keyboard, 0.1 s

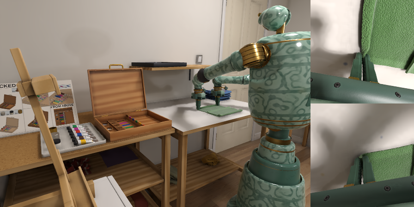R 537 382 1592, 4 100 -6, 52 -7 -85, 6. L 342 382 1463, 4 100 -7, 52 -8 -85, 5. Base. Camera 397, 0 23 97, 100 0 0

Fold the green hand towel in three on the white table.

R> d1 r5 s2 i1 j1 x1 L> d2 r5 s2 i1 j1 x1
